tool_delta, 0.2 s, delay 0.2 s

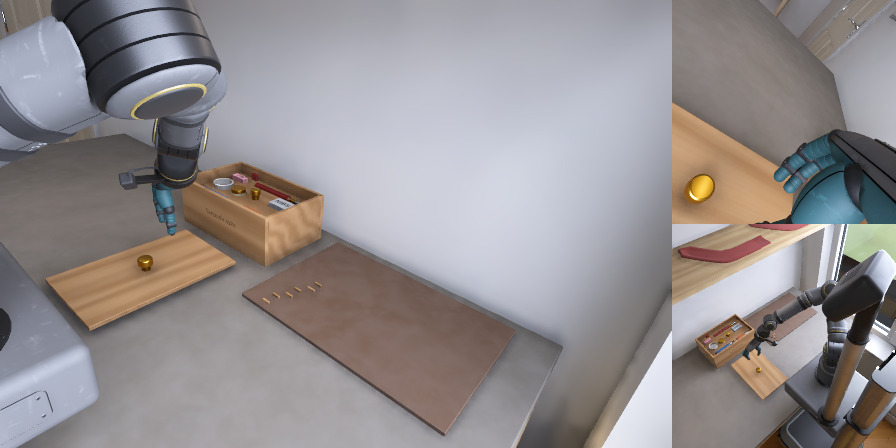R -272 371 669, 0 100 -1, -52 1 85, 38, tips 12 14 105, 18 65 105, 3 64 105. Base. Camera 472, 4 46 89, 100 -9 0

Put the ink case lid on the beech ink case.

R544496538499500488499t500500500i500500500m500500500 B500500500
